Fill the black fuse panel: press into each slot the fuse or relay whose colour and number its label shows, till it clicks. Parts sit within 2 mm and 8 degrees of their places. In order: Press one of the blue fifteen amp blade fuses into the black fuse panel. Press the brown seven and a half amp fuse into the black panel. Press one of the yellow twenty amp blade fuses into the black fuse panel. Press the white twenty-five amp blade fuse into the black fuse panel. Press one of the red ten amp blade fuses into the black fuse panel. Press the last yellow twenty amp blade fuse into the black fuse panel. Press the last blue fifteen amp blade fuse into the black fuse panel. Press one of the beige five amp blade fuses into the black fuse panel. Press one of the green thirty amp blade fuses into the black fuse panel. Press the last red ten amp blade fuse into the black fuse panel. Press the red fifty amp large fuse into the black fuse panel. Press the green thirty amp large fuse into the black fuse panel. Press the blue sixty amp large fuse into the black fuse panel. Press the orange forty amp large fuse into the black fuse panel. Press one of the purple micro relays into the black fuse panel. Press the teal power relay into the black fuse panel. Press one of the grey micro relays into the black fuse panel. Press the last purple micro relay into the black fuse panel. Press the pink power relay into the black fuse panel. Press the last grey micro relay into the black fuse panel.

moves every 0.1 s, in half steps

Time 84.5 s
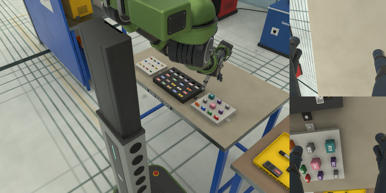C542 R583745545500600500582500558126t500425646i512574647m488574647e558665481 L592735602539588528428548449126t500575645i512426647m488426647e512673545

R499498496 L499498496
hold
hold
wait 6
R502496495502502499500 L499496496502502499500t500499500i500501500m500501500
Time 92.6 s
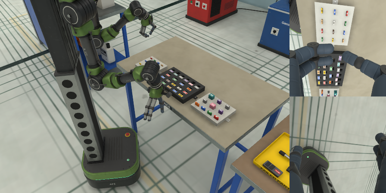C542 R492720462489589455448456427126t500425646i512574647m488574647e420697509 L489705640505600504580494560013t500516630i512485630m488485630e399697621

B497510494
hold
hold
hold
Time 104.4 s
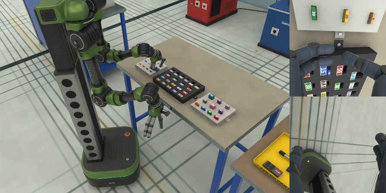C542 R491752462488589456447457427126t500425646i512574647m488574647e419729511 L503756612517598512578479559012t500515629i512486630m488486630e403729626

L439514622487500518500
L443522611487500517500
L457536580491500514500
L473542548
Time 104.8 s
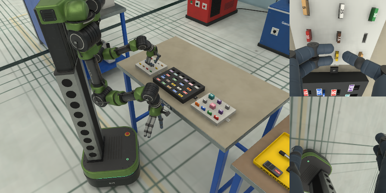C542 R491752462488589456447457427126t500425646i512574647m488574647e419729511 L494759630507600504580492560013t500516629i512485630m488485630e393728626

L488536521
hold
hold
hold
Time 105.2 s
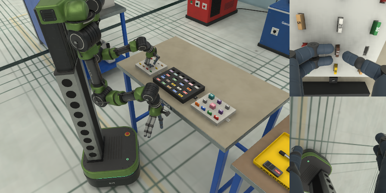C542 R491753462488589456447456427126t500425646i512574647m488574647e419729511 L493764632505600504580494560013t500516629i512485630m488485630e392728625

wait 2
L496500500
L496502500t500496500i500504500m500504500
Lt500495500
Li500505500m500505500
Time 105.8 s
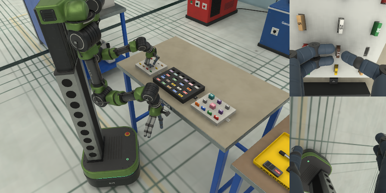C542 R491753462488589456447457427126t500425646i512574647m488574647e419729511 L493764632505600504580493560008t500513629i512488630m488488630e391728625

Lt500495500i500505500m500505500
Lt500495500i500504500m500505500
Lt500495500i500505500m500505500
Lt500499500i500501500m500501500
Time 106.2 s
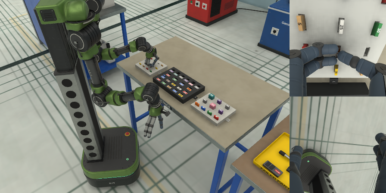C542 R491753462488589456447457427126t500425646i512574647m488574647e419729511 L493764632506600504580493560000t500508629i512492631m488493631e391728625

Lt500499499i500501499m500501499
hold
Lt500498499i500502499m500502499
L498496499
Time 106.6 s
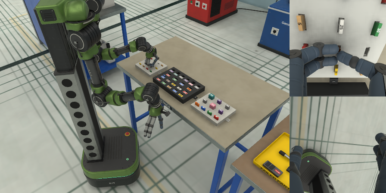C542 R491753462488589456447457427126t500425646i512574647m488574647e419729511 L493764632505600504580493560000t500507629i512493630m488493630e391728625

L498478499
L501458496
L512438481
L525434458501500498500
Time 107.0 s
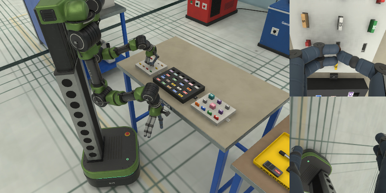C542 R491753462488589456447457427126t500425646i512574647m488574647e419729511 L493760631505600504580493560000t500507629i512493630m488494630e393728625

L542448424504500495500
L557470395508500490500
L566486377511500487500
L569494368513500483500
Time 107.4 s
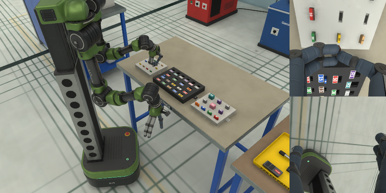C542 R491753462488589456447456427126t500425646i512574647m488574647e419729511 L501753618509599507580488559000t500507629i512494630m488494630e403729625

L571498364511500483500
L571498364511500483500
L573500365511500483500
L570502371511500483500
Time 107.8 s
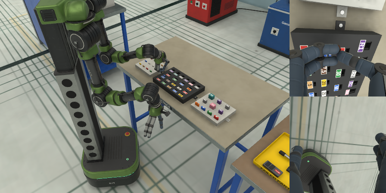C542 R491753462488589456447456427126t500425646i512574647m488574647e419729511 L512753597518597514578477558000t500507629i512494630m488494630e416729619

L554514397
L538528427
L519526460501502496500
hold
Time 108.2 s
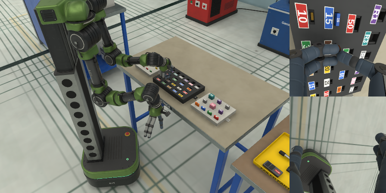C542 R491753462488589456447457427126t500425646i512574647m488574647e418729511 L520756583523596518577471557000t500507629i512494630m488494630e425727612

hold
hold
hold
hold
L497502503497498503500
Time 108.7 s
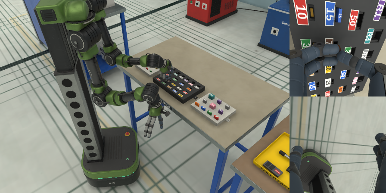C542 R491753462488589456447457427126t500425646i512574647m488574647e418729511 L520757583523596518577471557000t500507629i512494630m488494630e425727612

L497502503494498504500
L497508503494498504500
L497514503
L497524503
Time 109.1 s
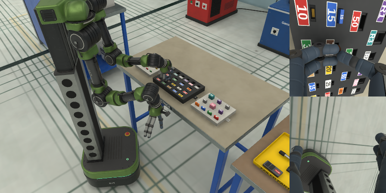C542 R491753462488589456447457427126t500425646i512574647m488574647e418729511 L520759583521597515577474558000t500507629i512494630m488494630e425727612

L496530505
L495536507
L493542506
L493546506
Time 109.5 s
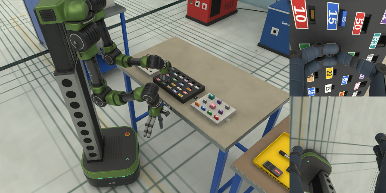C542 R491752462488589456447457427126t500425646i512574647m488574647e418729511 L520762583523596515577473558000t500508627i512493630m488493630e424727612

L493546506
L492542505
hold
hold
hold
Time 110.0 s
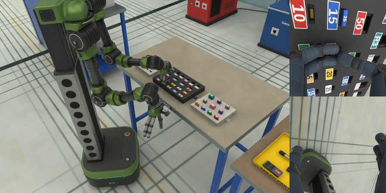C542 R491753462488589456447457427126t500425646i512574647m488574647e419729511 L520762583523596515576473558000t500508626i512494630m488494630e424727612

L494522504t500498502i500501500m500501500
L497504503t500499501
L496482505t500501500i500499500m500499500
L493462512t500502500i500497500m500498500
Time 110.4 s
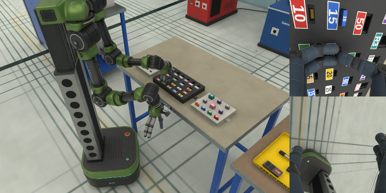C542 R491753462488589456447457427126t500425646i512574647m488574647e419729511 L520762583521597515577474558000t500509626i512493630m488493630e425727612

L477454543498500506500t500504500i500496500m500496500
L458458578495500509500i500496500m500496500
L440478608491500512500t500503501i500494500m500494500
L433494626491500514500t500503503i500495501
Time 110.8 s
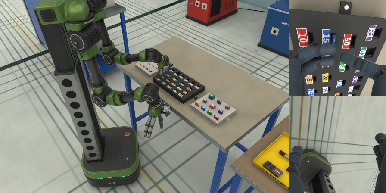C542 R491753462488589456447457427126t500425646i512574647m488574647e418729511 L514756594517598512578479559008t500513626i512488630m488488630e420728617

L431502632491500514500t500503503
L430506634490500515500m500498501
L432512628490500515500
L436522617491502514500
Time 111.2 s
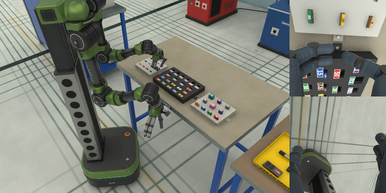C542 R491752462488589456447457427126t500425646i512574647m488574647e419729511 L504757615509599506579489560012t500515629i512485630m488486631e408729624

L450536586
L469544553496500505500t500501500
L484538524
hold
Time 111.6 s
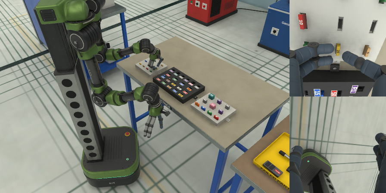C542 R491752462488589456447457427126t500425646i512574647m488574647e419729511 L499763623506600504580493560013t500516629i512485630m488485631e400729625

hold
hold
hold
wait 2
L498500499t500496500i500504500m500504500
